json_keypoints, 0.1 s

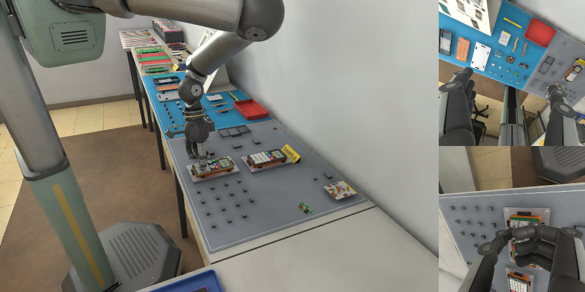R 264 -341 50, -11 -32 -94, 32 89 -34, 0, tips 0 -1 147, 23 11 108, 0 11 108, -23 11 108. L 597 50 429, 0 0 -100, 0 -100 0, 126, tips 0 76 145, 23 -74 147, 0 -74 147, -23 -74 147. Base. Camera -114 -866 557, 54 63 -56, 76 -65 0
{"right": {"points": [277.3, -302.4, 162.6, 260.6, -349.4, 52.9, 267.0, -331.7, 46.2], "thumb": [0.0, -0.8, 146.9], "index": [23.0, 10.6, 108.2], "middle": [0.0, 11.4, 108.1], "ring": [-23.0, 11.1, 108.2]}, "left": {"points": [597.2, 49.8, 548.7, 596.9, -22.8, 428.5, 596.8, 123.3, 428.9], "thumb": [0.0, 75.7, 144.9], "index": [23.0, -74.0, 146.6], "middle": [0.0, -74.0, 146.6], "ring": [-23.0, -74.0, 146.6]}, "base": [0.0, 0.0, 0.000]}

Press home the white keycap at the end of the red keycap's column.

{"right": {"points": [269.6, -299.2, 162.8, 253.1, -346.2, 53.2, 259.4, -328.5, 46.4], "thumb": [0.0, 0.5, 145.6], "index": [23.0, 10.7, 108.1], "middle": [0.0, 11.3, 108.0], "ring": [-23.0, 11.0, 107.8]}, "left": {"points": [595.1, 51.7, 549.5, 595.0, -21.3, 429.5, 594.9, 124.8, 429.5]}, "base": [-0.1, -0.1, -0.001]}
